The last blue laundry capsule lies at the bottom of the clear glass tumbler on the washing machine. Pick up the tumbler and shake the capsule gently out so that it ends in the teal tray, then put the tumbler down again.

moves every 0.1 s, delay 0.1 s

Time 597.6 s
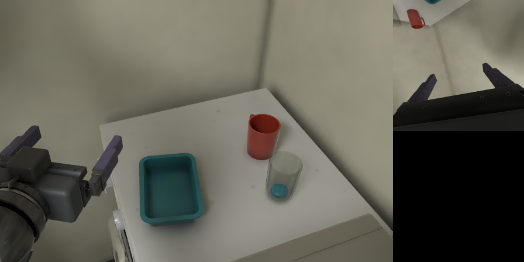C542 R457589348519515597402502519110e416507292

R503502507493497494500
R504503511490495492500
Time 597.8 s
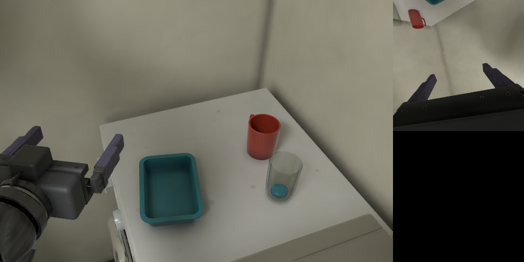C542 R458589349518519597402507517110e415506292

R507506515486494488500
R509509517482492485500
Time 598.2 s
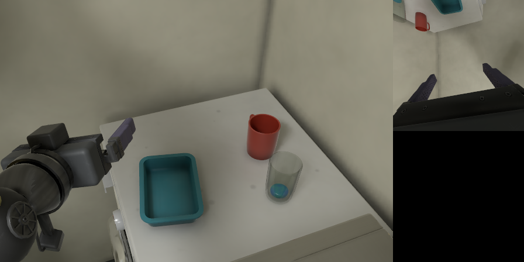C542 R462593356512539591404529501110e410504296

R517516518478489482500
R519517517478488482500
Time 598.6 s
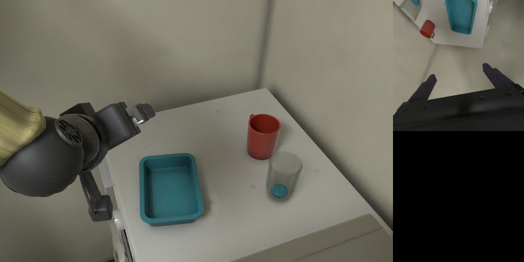C542 R470600364511564576417548471110e411506302

R524522515479487483500
R525523514480487483500
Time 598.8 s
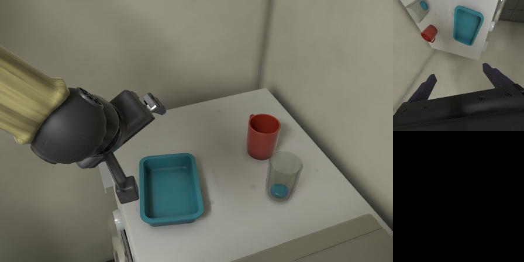C542 R475605367512574567427552455110e414508307

R527524513480486483500
R529525512480485483500
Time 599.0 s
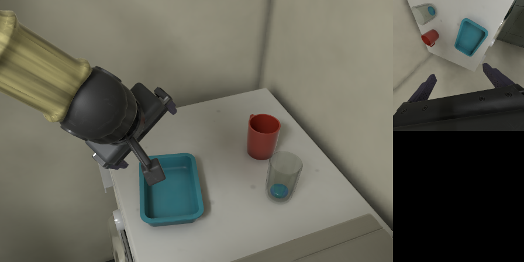C542 R481610370515581557439553441110e417510312

R531527513481484482500
R532529513482484482500
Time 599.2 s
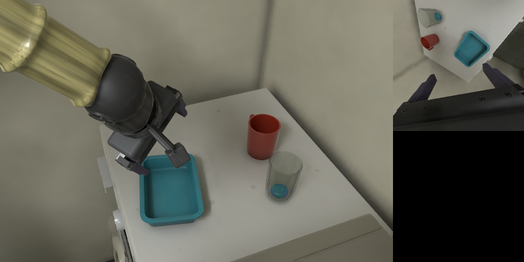C542 R488616373520586547455550426110e421514319

R534529512483484482500
R535530512484483482500
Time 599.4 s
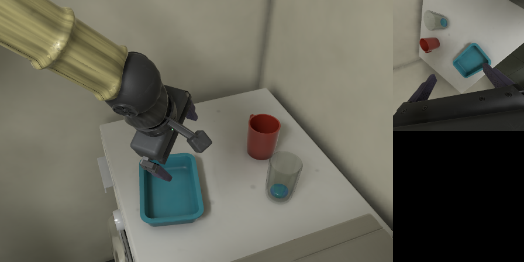C542 R493621375524588540467546418110e423517323

R537531511485482482500
R538531512486482481500
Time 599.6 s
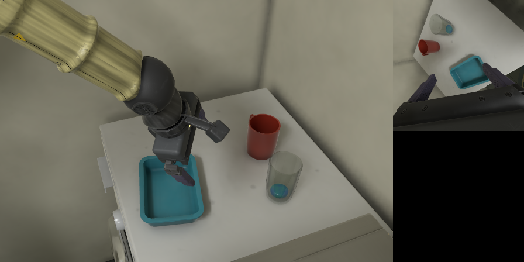C542 R503629378533589532489537408110e428526333

R538531512488482480500
R537531512489482479500
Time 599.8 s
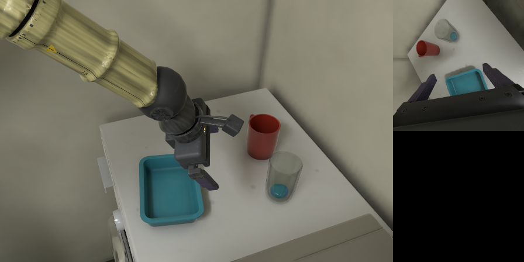C542 R511635381542586529507529404110e433533337

R537529511490483478500
R534526511492483478500
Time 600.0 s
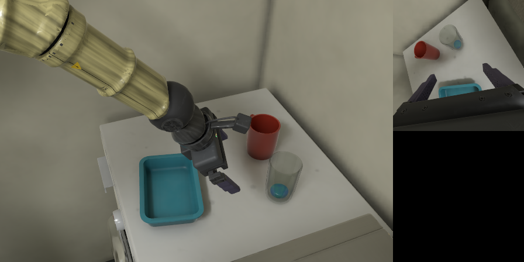C542 R519642384551581528523519405110e438540340

R529521510493485480500
R523516507495489482500
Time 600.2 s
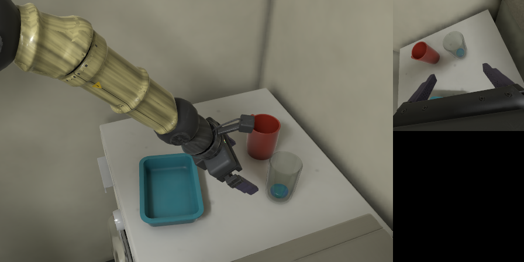C542 R526647386559574531536509407110e442546340

R515511506497492487500
R509507503498495491500
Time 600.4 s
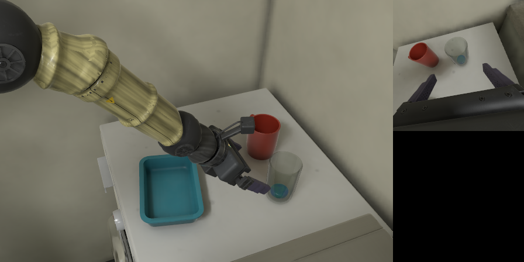C542 R529649388565569533543502410110e445550340

R505503500
R501501499500499498500
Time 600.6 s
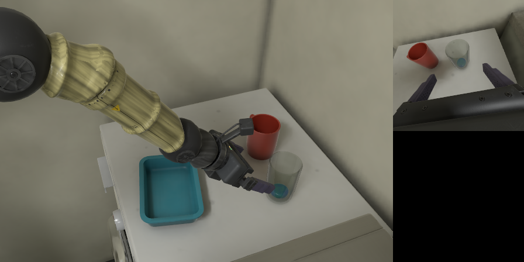C542 R530650388567566533545500411110e446552340

R500500499
hold
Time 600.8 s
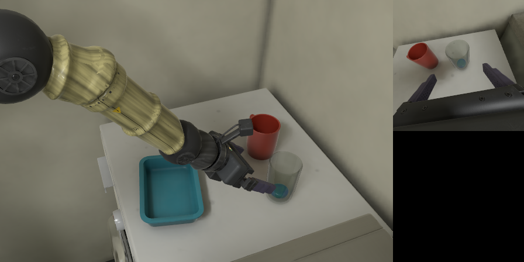C542 R530650388567566534545500411110e446552340

hold
R501501500
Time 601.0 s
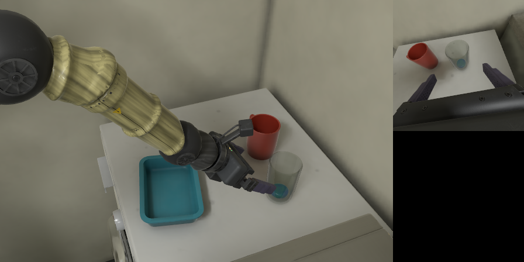C542 R530650388567566534545500411110e446552340

R504503501
R509507503
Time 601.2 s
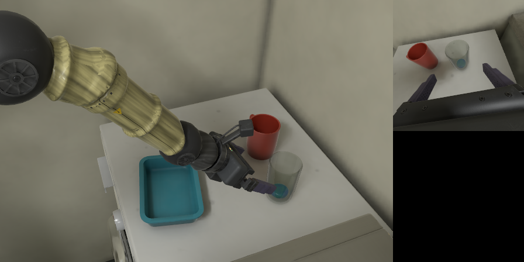C542 R531651388567566534545500411110e447553340

R514510505
R519514508501500498500
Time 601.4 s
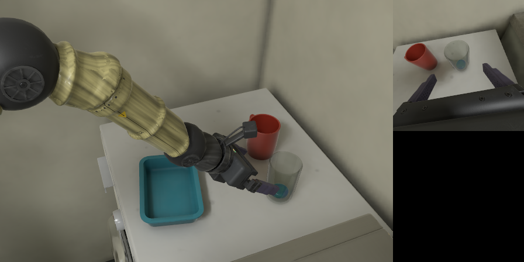C542 R534653389567566534545500411110e448556341

R524518510502500497500
R527521511502500497500
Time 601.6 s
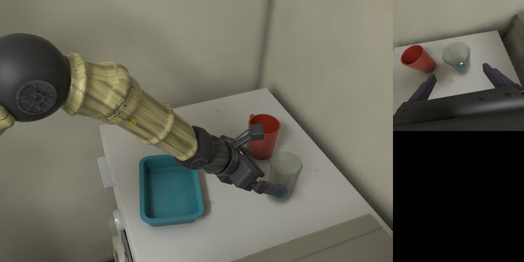C542 R539657391568564535545500411110e451563341

R527520511502500497500
R524518511501501497500
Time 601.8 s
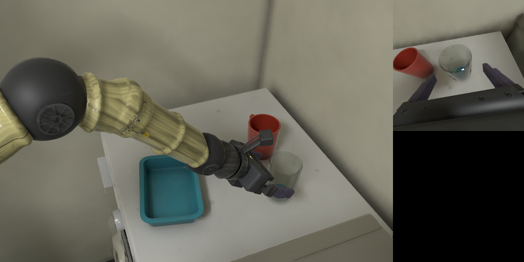C542 R545661394570562535545500411110e453572343

R520516509
R514511508501500499500
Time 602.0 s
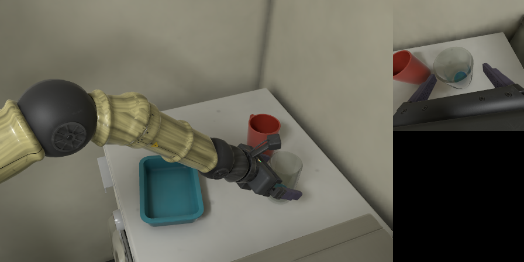C542 R549665396571562535545500410110e454580345

R509507504
R505503502
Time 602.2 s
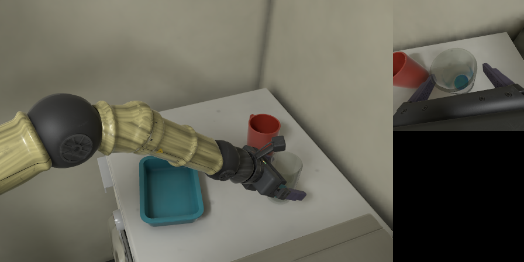C542 R552667397571561535545500411110e454584345

hold
hold
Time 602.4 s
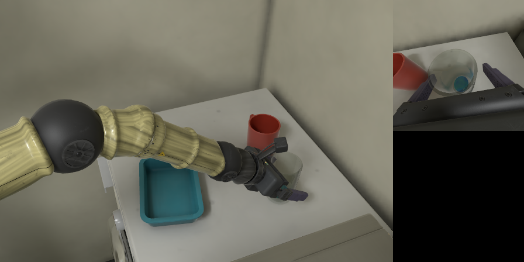C542 R552667397571561536545500411110e454585345

hold
hold
R500500500500500500460
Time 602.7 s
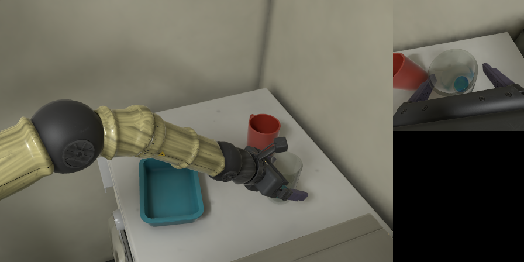C542 R552667397571561536545500411110e454585345

R500500500500500500460
R500499500500500500460
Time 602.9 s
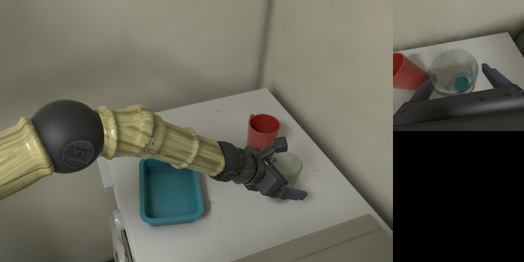C542 R552667397571561536545500411084e454585345

R500499500500500500460
R500499500500500500460
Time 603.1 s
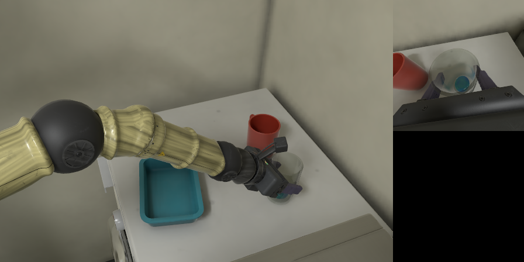C542 R552667397571561536545500411070e454585345

R500499500500500500490
R500499500500500500490
R500496500500500500490
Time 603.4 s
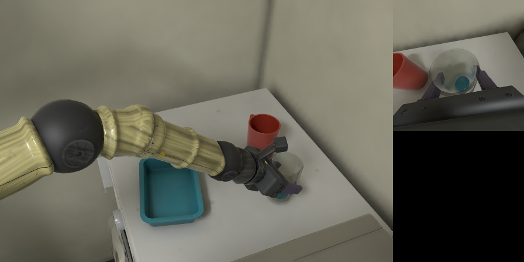C542 R552667397571561535545500411070e454585345

R500491499
R497481499
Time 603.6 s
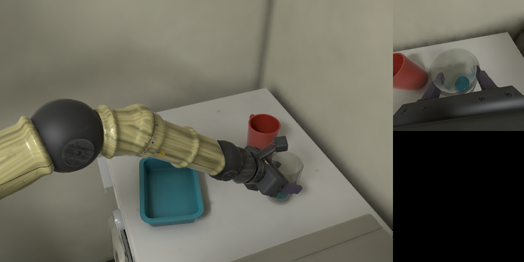C542 R552666397571561535545500411070e454584345

R493472500
R483467502504505502500
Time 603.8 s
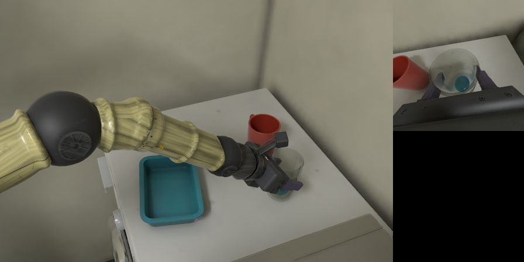C542 R551660397571561536545500411070e453578345

R470469503510512505500
R462476504515516507500
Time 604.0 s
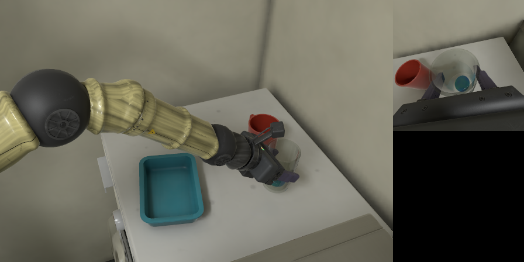C542 R545654398572561534537508408070e449569347

R461484503519519509500
R462491503520520510500
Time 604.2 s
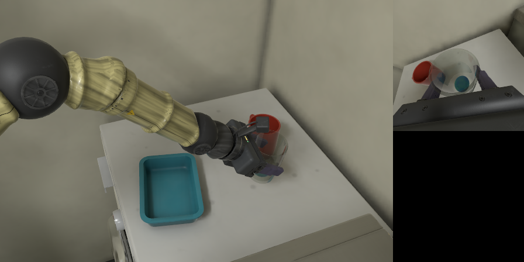C542 R539651399572561533528518406070e446564348

R463495504521520510500
R462497505521520509500e493481496
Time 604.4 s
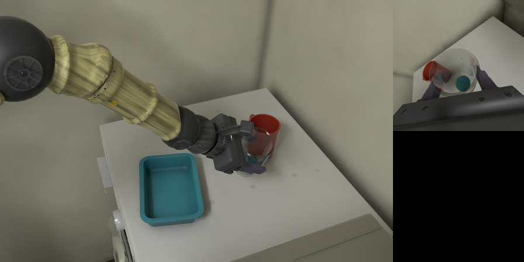C542 R529649400573561531508538408070e441556349

R462498503521520509500
R462500503521520509500
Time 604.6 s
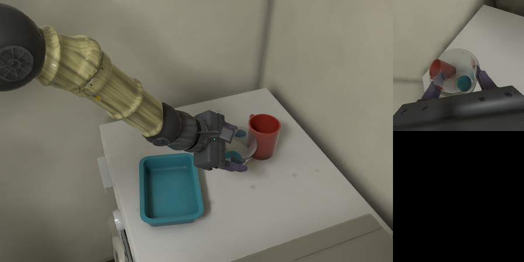C542 R523649400573561530495549413070e441554348

R462501504521519508500
R463503504520519508500
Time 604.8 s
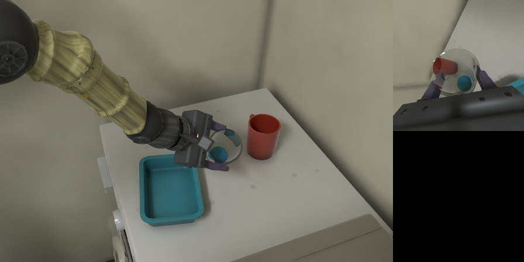C542 R512649401574561529476564427070e440550347

R465503503521519508500
R466505503521519508500
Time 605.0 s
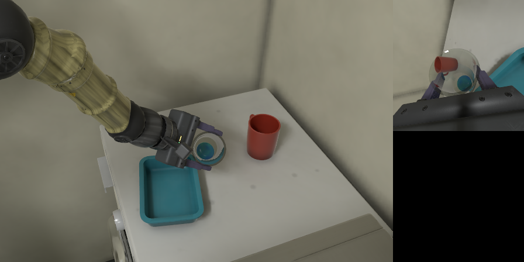C542 R507649402574561528466570438070e439549346

R468507503521519508500
R475508503519517507500
